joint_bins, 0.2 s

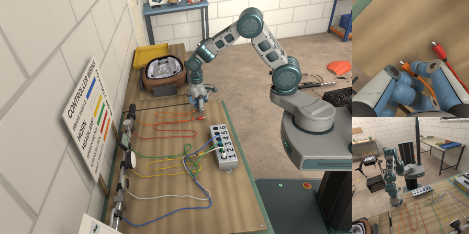R joints 54 -45 29 105 0 47 -27, 541 -198 25, -1 0 -100, 95 31 -1, 0, tips 0 18 133, 13 0 159, 0 -20 97, -14 0 159. Torso joints 541. Base. Camera 439 866 790, 17 -78 -60, -98 -12 -12

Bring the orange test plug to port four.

127 129 123 127 128 135 128 0 128 128 128 128 128 128 128 128 128 128 128 128 128 128 128 128
